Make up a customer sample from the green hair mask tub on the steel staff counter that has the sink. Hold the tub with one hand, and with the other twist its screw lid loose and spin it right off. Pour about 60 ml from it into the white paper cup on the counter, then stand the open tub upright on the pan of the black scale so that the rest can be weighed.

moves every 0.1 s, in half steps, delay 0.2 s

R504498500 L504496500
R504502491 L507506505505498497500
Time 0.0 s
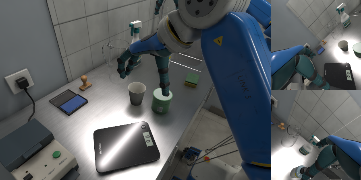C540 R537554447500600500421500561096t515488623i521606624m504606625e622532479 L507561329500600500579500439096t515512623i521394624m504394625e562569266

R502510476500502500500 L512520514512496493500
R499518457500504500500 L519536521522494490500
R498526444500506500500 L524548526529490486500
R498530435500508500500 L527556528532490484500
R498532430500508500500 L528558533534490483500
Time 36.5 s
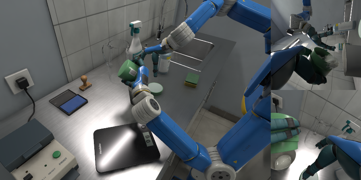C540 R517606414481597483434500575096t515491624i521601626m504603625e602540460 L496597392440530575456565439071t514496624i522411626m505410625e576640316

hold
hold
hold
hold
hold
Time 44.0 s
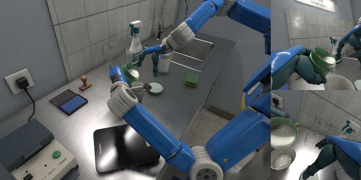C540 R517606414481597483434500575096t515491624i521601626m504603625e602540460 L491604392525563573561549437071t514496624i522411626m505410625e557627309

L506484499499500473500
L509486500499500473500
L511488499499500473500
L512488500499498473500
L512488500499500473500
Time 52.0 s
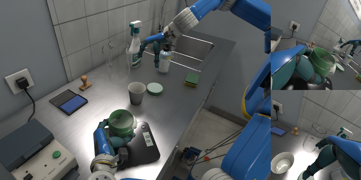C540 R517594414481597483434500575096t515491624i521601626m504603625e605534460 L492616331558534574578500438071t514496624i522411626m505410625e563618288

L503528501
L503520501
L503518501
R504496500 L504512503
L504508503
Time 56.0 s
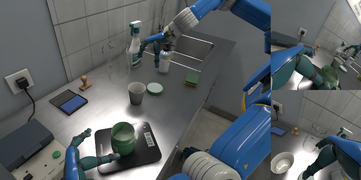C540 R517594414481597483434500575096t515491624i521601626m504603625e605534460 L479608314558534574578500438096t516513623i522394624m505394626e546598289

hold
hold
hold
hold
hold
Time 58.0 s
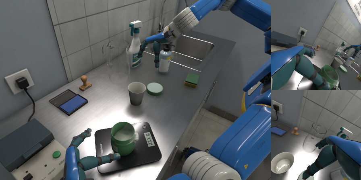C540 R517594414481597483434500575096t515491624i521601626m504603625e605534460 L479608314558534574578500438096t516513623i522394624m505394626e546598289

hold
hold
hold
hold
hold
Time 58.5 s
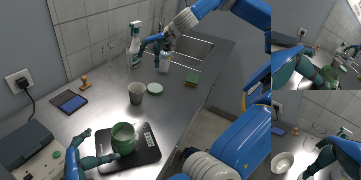C540 R517594414481597483434500575096t515491624i521601626m504603625e605534460 L479608314558534574578500438096t516513623i522394624m505394626e546598289

hold
hold
hold
hold
hold
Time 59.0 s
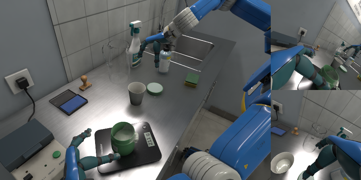C540 R517594414481597483434500575096t515491624i521601626m504603625e605534460 L479608314558534574578500438096t516513623i522394624m505394626e546598289

hold
hold
hold
hold
hold
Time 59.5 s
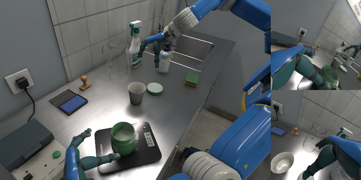C540 R517594414481597483434500575096t515491624i521601626m504603625e605534460 L479608314558534574578500438096t516513623i522394624m505394626e546598289

hold
hold
hold
hold
hold
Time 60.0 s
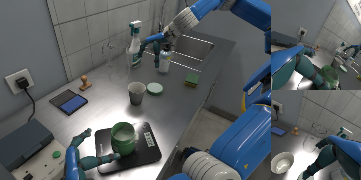C540 R517594414481597483434500575096t515491624i521601626m504603625e605534460 L479608314558534574578500438096t516513623i522394624m505394626e546598289

done
